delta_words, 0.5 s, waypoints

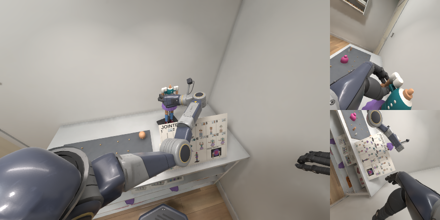R 455 354 89, 26 94 22, -62 0 78, 96, tips 15 -12 123, 21 106 124, 4 106 125, -13 107 122, -28 104 102. L -13 412 580, -44 38 81, 89 5 45, 11, tips 14 -34 124, 25 -60 125, 6 -59 125, -11 -43 56, -22 -42 51. Base. Camera 728, 0 68 74, 100 0 0

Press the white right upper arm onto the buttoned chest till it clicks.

R down 1 tipaway 0 L down 10 near 2 tipaway 0 close 11t500490497i499505498m500504498r500500500l501500500 B500500500
